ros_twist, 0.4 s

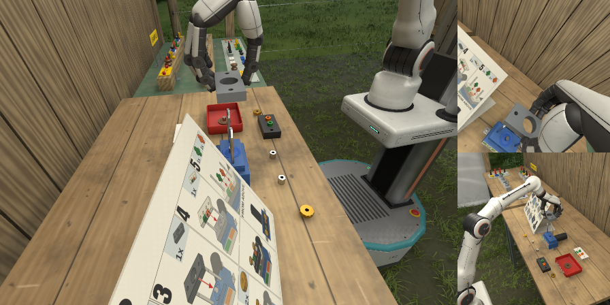R 745 242 264, -2 0 -100, 100 -5 -2, 51, tips 22 29 176, 30 101 178, 5 100 178, -17 99 172, -39 99 155. Camera 826 693 439, -12 -77 -63, -98 20 -6

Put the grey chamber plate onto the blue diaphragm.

twist: {linear: {x: 0.006, y: -0.014, z: -0.092}, angular: {x: 0.00, y: 0.00, z: 0.00}}
gripper: {position: 0.036}
thumb: {thumb_x: 0.000, thumb_y: 0.000, thumb_z: 0.000}
index: {index_x: 0.000, index_y: 0.000, index_z: 0.000}
middle: {middle_x: 0.000, middle_y: 0.000, middle_z: 0.000}
ring: {ring_x: 0.000, ring_y: 0.000, ring_z: 0.000}
little: {little_x: 0.000, little_y: 0.000, little_z: 0.000}
